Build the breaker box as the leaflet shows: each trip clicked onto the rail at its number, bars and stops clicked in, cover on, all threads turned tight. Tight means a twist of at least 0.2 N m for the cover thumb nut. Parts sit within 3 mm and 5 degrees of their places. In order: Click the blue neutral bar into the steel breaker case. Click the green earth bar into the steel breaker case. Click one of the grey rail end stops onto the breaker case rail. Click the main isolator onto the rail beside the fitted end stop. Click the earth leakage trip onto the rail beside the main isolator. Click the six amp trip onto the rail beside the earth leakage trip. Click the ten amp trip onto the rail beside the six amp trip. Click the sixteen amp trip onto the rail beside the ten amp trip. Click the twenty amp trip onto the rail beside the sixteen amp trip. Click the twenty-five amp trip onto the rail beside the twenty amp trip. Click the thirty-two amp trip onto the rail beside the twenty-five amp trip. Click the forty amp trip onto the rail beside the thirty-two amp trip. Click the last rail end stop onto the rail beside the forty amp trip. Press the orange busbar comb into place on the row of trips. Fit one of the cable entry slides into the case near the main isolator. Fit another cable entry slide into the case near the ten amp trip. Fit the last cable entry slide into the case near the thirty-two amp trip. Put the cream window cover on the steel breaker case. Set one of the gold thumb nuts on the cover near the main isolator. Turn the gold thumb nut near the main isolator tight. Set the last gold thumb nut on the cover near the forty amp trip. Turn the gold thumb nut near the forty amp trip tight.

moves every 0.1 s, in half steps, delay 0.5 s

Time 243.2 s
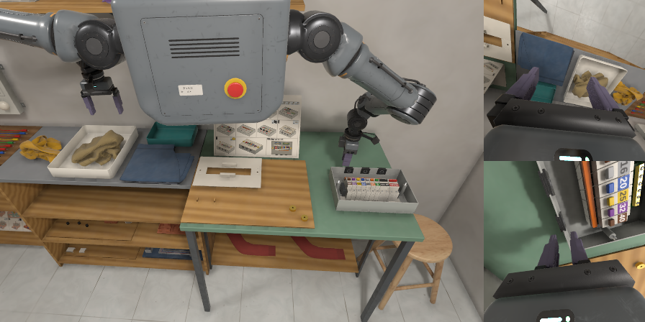C540 R608711494500600500479500402026e614605429 L371642491500600500400500497094e337542434

R379508509497580501500
R380506510498580499500
R380506510500580500500e394558500
R381508508500582500500
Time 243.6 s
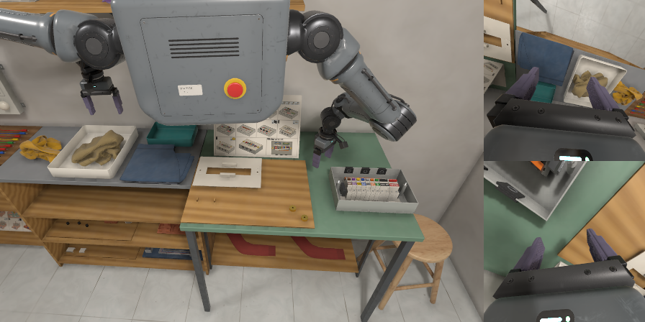C540 R579710496500600501423500436090e603618428 L370642491500600500400500497094e337542434

R378508506500580500500
R380506510500580500500
R381506508500580500500
R379506507502580501500
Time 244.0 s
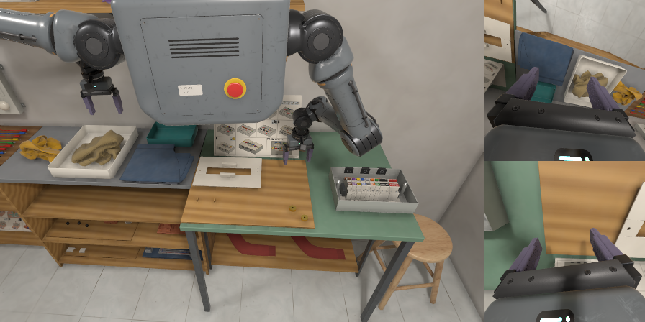C540 R553712498500600500400500491094e584632430 L370642491500600500400500497094e337542434

R381506508502578501500
R381506508502578501500
R380506510502580501500
R385506509502576501500
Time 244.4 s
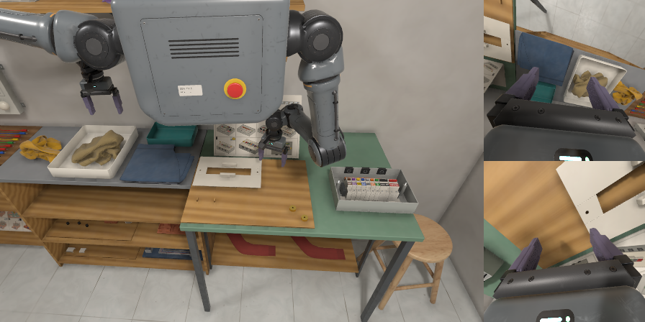C540 R526713499500600500414500551094e560641428 L370642491500600500400500497094e337542434

R408504507502562501500
R436502505502544501500
R468502502500524500500
R488502501
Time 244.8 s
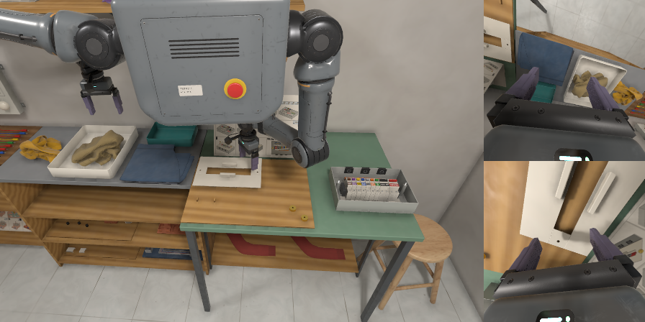C540 R500715501500600500458500591094e549642431 L370642491500600500400500497094e337542434

hold
hold
R500516500502498501500
R498534499
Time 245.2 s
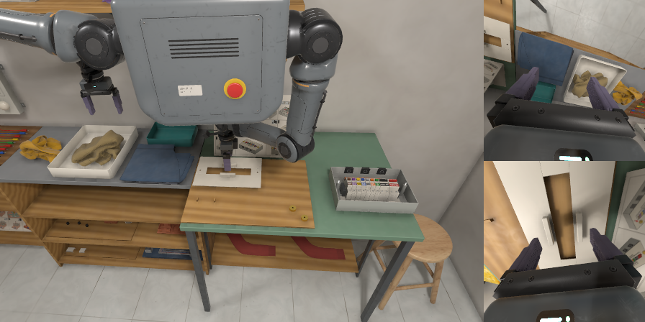C540 R480716502500600500501500600094e539642438 L370642491500600500400500497094e337542434

R498540499500498500500
R498536499
R501532498
R500528500
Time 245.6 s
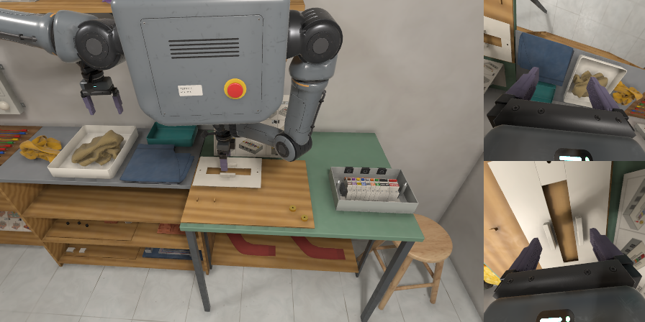C540 R478716502500600500508500600094e538642438 L370642491500600500400500497094e337542434

R499516502
hold
hold
R501500498500500500460
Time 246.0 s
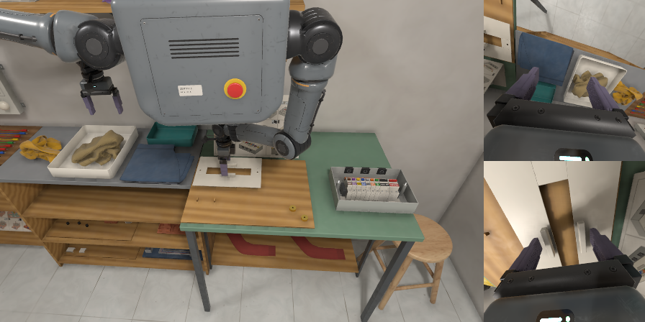C540 R477724502500600500507500600094e538642441 L370642491500600500400500497094e337542434

R501500498500500500460
R500500500500500500460
hold
hold
R500500500500500500460
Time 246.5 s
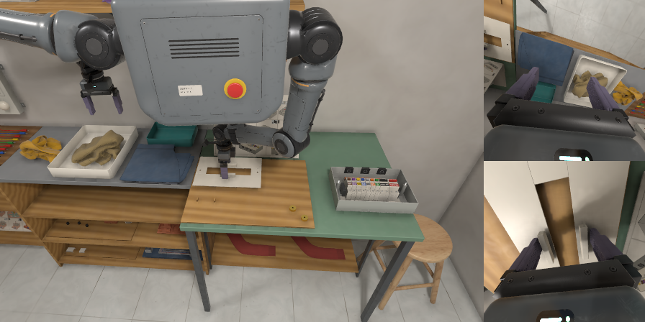C540 R477727502500600501507499600094e537641442 L370642491500600500400500497094e337542434

R500500500500500500490
R500500500500500500490
R500500500500500500490
hold
hold
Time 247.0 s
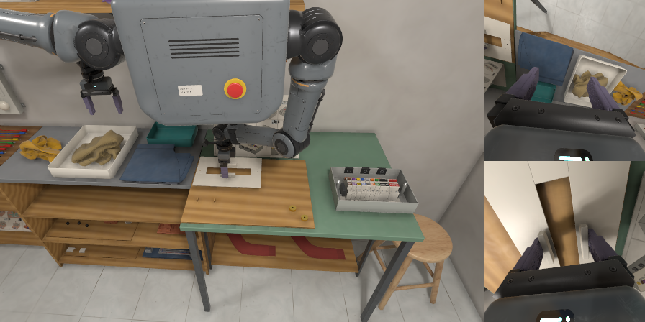C540 R477727502500600501507499600084e537641442 L370642491500600500400500497094e337542434

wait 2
R500468500
R503432499
R517410497
R540410490
R575442482
R602480476
R618498472
R618500472500500500500
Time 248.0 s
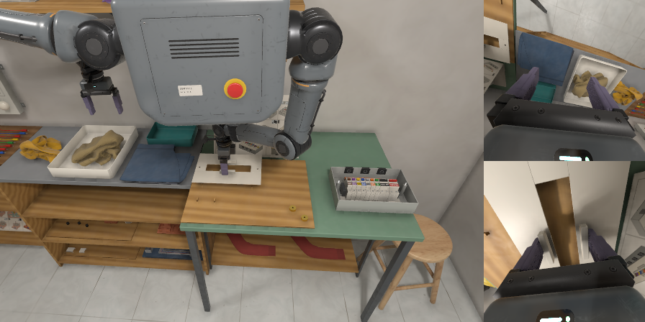C540 R478720502500600501507499600084e538642439 L370642491500600500400500497094e337542434

R617500474
R617500474
R617500474
R615500473e483488452
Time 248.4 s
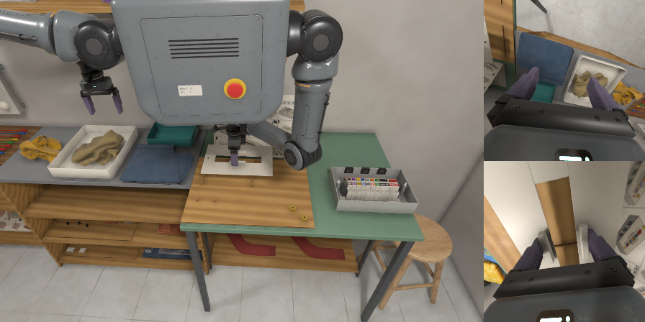C540 R492707499500600501507499600084e545643426 L370642491500600500400500497094e337542434

R615500473
R618498474
R618500472
R617500474
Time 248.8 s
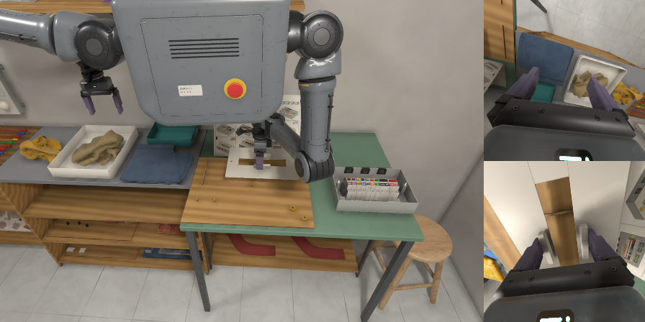C540 R518707493499600501507499600084e550640409 L370642491500600500400500497094e337542434

R617498474
R614498475
R614500475
R616500475
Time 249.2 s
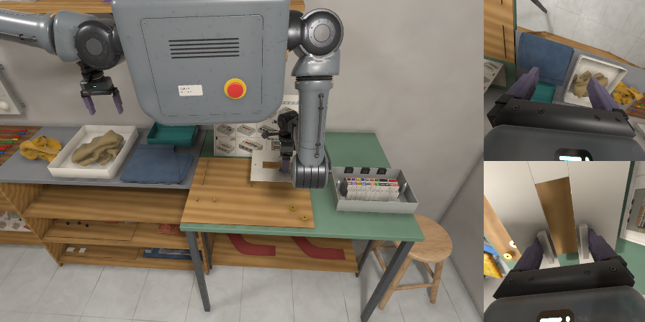C540 R544707487499600501507499600084e542638400 L370642491500600500400500497094e337542434

R618498476e519516567
R618498476e540514565
R618498476e552512558
R616498475
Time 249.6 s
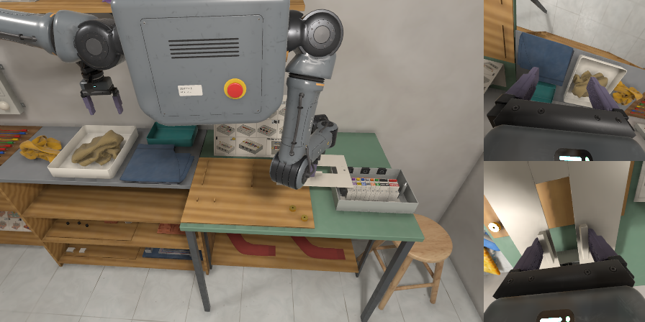C540 R570708480499600501507499600084e531638405 L370642491500600500400500497094e337542434

R616498475
R609500476
R579510482
R545520490
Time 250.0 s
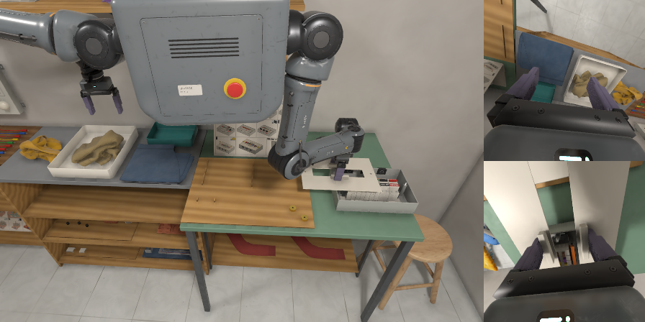C540 R595708474499600501507499600084e533641419 L370642491500600500400500497094e337542434

R517516497
R504504500
hold
hold
